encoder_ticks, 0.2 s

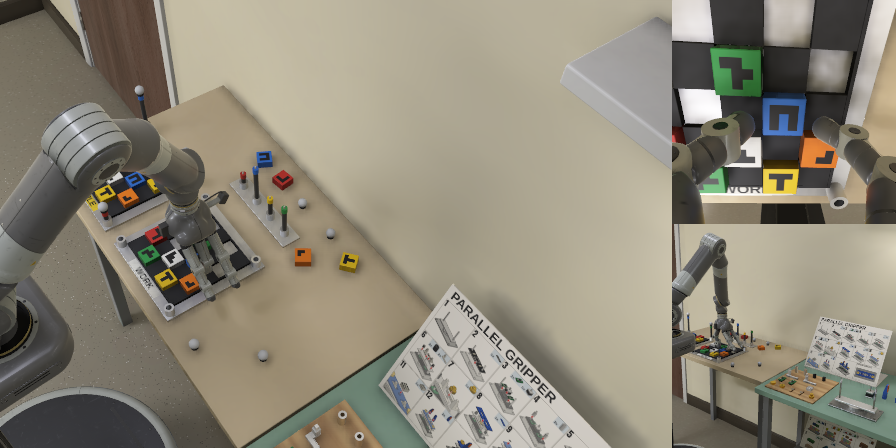R joints 27 34 36 125 -51 39 124, 491 23 51, 0 -4 -100, -8 -100 4, 49, tips 0 -37 176, 30 124 158, 0 35 178, -30 121 161. Torso joints 755. Base. Camera 18 -880 1476, 43 43 -79, 75 -66 5
2357,2437,2458,3465,1466,2496,3463,49,0,-37,176,30,124,158,0,35,178,-30,121,161,755,0,0,2048

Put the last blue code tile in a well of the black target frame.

2396,2388,2502,3472,1503,2529,3421,50,0,-37,176,30,124,158,0,35,178,-30,124,157,755,0,0,2048
